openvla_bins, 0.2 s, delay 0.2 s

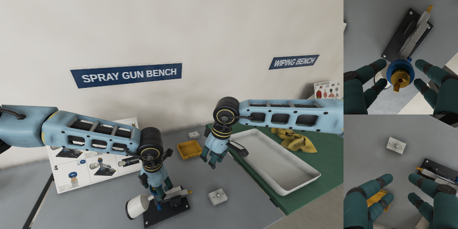R 159 175 460, 0 84 55, -76 36 -54, 24, tips 19 -20 131, 19 20 131, -19 20 131, -19 -20 131. L -57 262 428, 0 84 54, 78 34 -52, 45, tips 18 30 131, 19 -30 131, -19 -31 131, -19 31 130. Base. Camera 634, 0 -84 -54

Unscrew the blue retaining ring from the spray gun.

128 128 128 128 128 128 54 128 128 128 128 128 128 128 128 128 128 128 128 128 128 128 128 128 128 55 128 119 128 128 137 128 128 137 128 128 119 128 128 128 128
